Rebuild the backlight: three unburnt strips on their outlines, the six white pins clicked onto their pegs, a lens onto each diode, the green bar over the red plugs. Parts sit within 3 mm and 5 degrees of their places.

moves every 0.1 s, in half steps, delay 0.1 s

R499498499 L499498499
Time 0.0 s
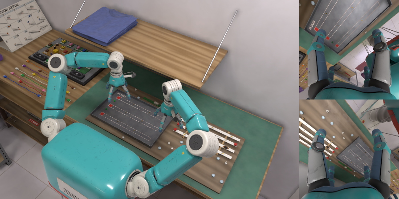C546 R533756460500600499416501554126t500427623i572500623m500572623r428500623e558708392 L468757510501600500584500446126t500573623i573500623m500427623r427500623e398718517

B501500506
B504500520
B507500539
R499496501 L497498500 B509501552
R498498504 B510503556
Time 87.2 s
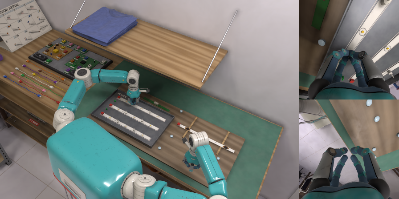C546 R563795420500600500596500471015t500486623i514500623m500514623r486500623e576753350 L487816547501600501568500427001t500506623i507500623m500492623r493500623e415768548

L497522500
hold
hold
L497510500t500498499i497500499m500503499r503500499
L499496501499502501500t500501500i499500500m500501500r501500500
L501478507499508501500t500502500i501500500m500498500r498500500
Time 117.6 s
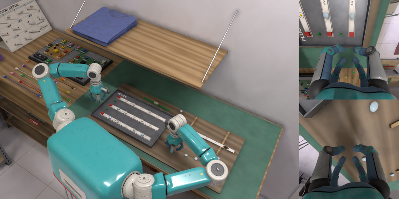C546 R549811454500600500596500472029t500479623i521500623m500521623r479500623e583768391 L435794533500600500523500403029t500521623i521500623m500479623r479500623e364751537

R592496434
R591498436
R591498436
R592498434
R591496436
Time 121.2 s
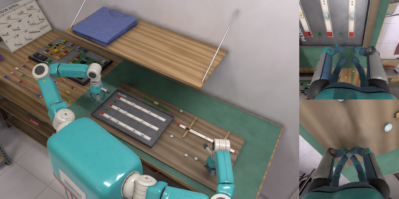C546 R588811428500600500596500472012t500487623i513500622m500513622r488500621e580762356 L435794533500600500523500403029t500521623i521500623m500479623r479500623e364751537

R392494572
R391496574
R391498574e514514599
R392498572
R391498571
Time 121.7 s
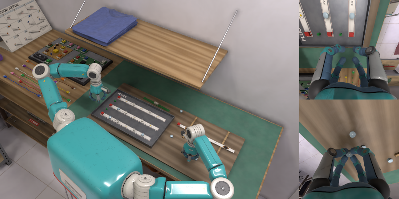C546 R559811448500600500596500472012t500487623i513500622m500513622r488500621e584767380 L435794533500600500522500403029t500521623i521500623m500479623r479500623e364751537

R391498571
R389498572
R391496574
R392498572
R392498569
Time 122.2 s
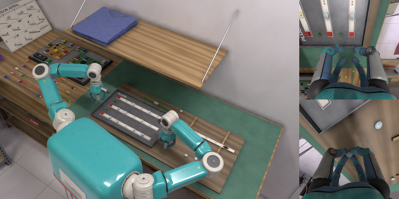C546 R530811467500600500596500472012t500487623i513500622m500513622r488500621e577769413 L435794533500600500523500403029t500521623i521500623m500479623r479500623e364751537

R391498571
R391496571
R391496571
R394498571
R391498571
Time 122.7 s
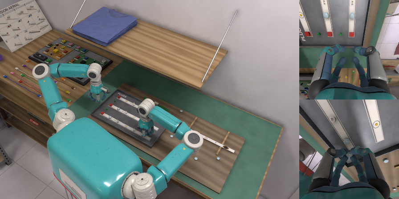C546 R501811486500600500596499471012t500487623i513500622m500513622r488500621e556767441 L435794533500600500523500403029t500521623i521500623m500479623r479500623e364751537

R394498568
R408498560
R428498546
R451496530
R470496518
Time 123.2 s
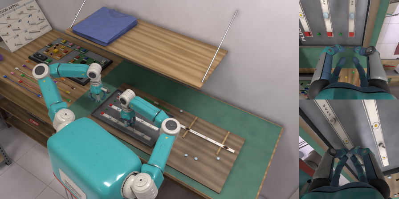C546 R479811500500600500596499472012t500487623i513500622m500513622r488500621e533765454 L435794533500600500522500403029t500521623i521500623m500479623r479500623e364751537

R486498508
hold
hold
hold
hold
R500514503
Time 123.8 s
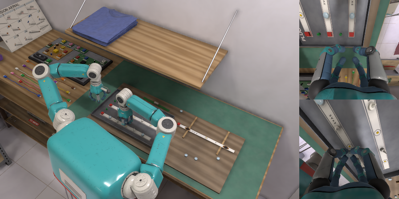C546 R477811502500600500596500472012t500487623i513500622m500513622r488500621e531765454 L435794533500600500523500403029t500521623i521500623m500479623r479500623e364751537

R498528504
R497530503i489500494m500489495r511500495
R499524499t500506497i491500495m500492496r508500496
R499516499t500502499i497500499m500497499r503500499
R500508500t500499500i501500500m500501500r499500500
